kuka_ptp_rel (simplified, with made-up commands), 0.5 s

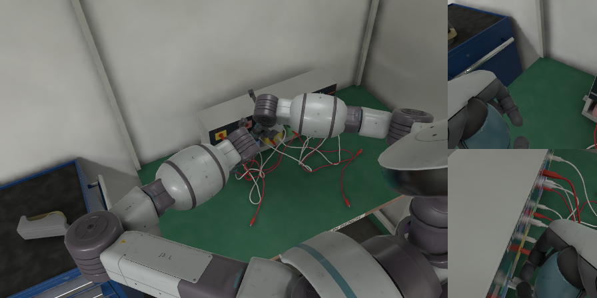R joints 70 27 -69 84 41 -93 151, 801 -104 122, 34 38 -86, -1 -91 -41, 0, tips 25 43 133, 28 67 135, 9 56 78. L joints 88 44 -92 119 47 -95 142, 636 129 215, 17 -29 -94, -50 -85 18, 7, tips 24 -39 133, 26 -78 135, 9 -55 92. Torso joints 553. Base. Camera -124 405 1190, 64 -25 -73, -43 -90 -8

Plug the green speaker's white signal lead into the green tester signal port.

R: PTP_REL {A1 -0.02, A2 0.03, A3 0.01, A4 0.09, A5 -0.01, A6 -0.02, A7 0.04}
R: SET_thumb({thumb_x 1.0, thumb_y 8.0, thumb_z -4.3})
R: SET_index({index_x 2.1, index_y -7.5, index_z -6.6})
L: PTP_REL {A1 0.00, A2 0.00, A3 -0.01, A4 0.10, A5 -0.02, A6 -0.07, A7 0.07}
L: GRIP(7.0)
